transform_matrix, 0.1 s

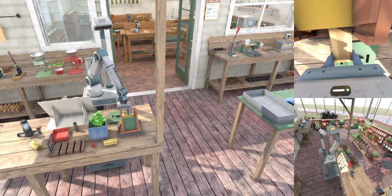R 424 265 74, 1 0 -100, 0 -100 0, 50. Base. Camera 1790 224 1034, -85 16 -51, 20 98 -3
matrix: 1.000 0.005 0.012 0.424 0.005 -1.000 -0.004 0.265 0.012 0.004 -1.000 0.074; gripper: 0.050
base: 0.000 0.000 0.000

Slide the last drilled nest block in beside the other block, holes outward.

matrix: 1.000 0.003 0.014 0.429 0.003 -1.000 -0.006 0.265 0.014 0.006 -1.000 0.075; gripper: 0.039
